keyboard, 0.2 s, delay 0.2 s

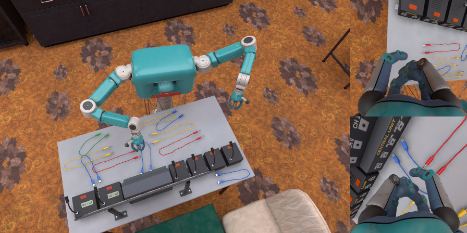R -218 1514 544, 7 88 -47, -14 48 87, 0, tips 0 14 100, 11 0 123, 0 -15 77, -11 0 123. L 400 1367 785, -11 91 -40, -24 -42 -88, 0, tips 0 -14 100, 12 0 123, 0 15 78, -12 0 123. Base. Camera 1659, 1 88 47, 100 -1 0

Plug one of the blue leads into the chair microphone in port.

R> d17 f27 s9 e1
